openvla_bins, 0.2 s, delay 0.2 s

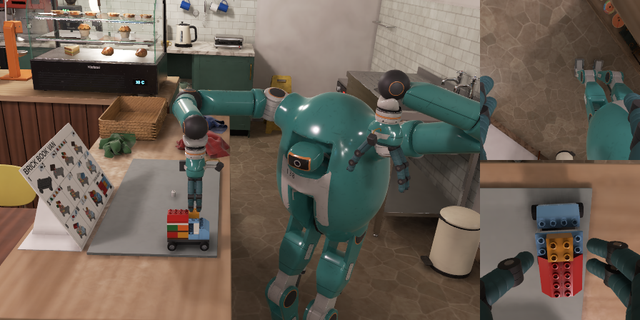R -135 125 1354, -4 93 36, 8 36 -93, 53, tips 0 -35 145, 12 35 146, -12 35 147. L 350 40 1144, -5 92 39, -72 -31 62, 126, tips 0 75 145, 12 -74 147, -12 -74 147. Base. Camera 807, 5 -92 -39

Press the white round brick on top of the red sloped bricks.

118 119 154 128 128 128 68 128 129 127 128 129 127 128 129 127 128 128 128 128 128 128 255 128 128 128 128 128 128 128 128 128 128 128 128
